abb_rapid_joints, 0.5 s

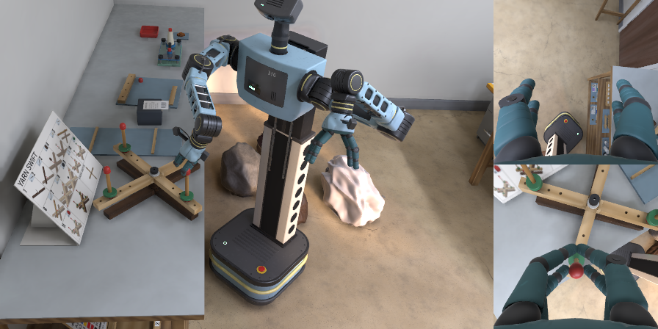R joints 99 -15 -108 45 -88 99 43, 540 9 225, 10 -41 -91, -97 -24 0, 0, tips 19 -5 130, 19 8 131, -19 19 131, -19 -17 131. L joints 137 91 -96 115 -97 110 -23, 402 471 435, 42 24 -88, 73 -67 16, 112, tips 19 66 131, 19 -66 131, -19 -66 131, -19 66 131. Torso joints 756. Base. Camera 1364 913 1196, -63 -48 -61, -65 75 7
T_ROB_R: MoveAbsJ [98.8,-14.6,-107.5,44.8,-88.3,99.4,42.8], vmax, fine, tool0;
T_ROB_R: g_MoveTo 0.0;
T_ROB_R: Set_thumb [18.8,-4.9,130.4];
T_ROB_R: Set_index [18.6,8.1,130.5];
T_ROB_R: Set_middle [-18.6,19.0,130.9];
T_ROB_R: Set_ring [-18.6,-17.3,130.7];
T_ROB_L: MoveAbsJ [136.7,91.1,-95.7,114.5,-97.4,109.6,-23.0], vmax, fine, tool0;
T_ROB_L: g_MoveTo 111.7;
T_ROB_L: Set_thumb [18.6,66.1,131.0];
T_ROB_L: Set_index [18.6,-66.1,131.1];
T_ROB_L: Set_middle [-18.6,-66.1,131.1];
T_ROB_L: Set_ring [-18.6,66.1,131.0];
Set_torso [756.4];
Set_base [0.0,0.0,0.0];

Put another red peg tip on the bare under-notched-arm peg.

T_ROB_R: MoveAbsJ [99.2,-13.8,-107.4,46.5,-88.2,99.5,43.5], vmax, fine, tool0;
T_ROB_R: g_MoveTo 0.2;
T_ROB_R: Set_thumb [18.8,-2.8,129.6];
T_ROB_R: Set_index [18.6,5.0,128.7];
T_ROB_R: Set_middle [-18.6,13.9,129.1];
T_ROB_R: Set_ring [-18.6,-12.4,129.2];
Set_base [-0.1,-0.3,0.0];
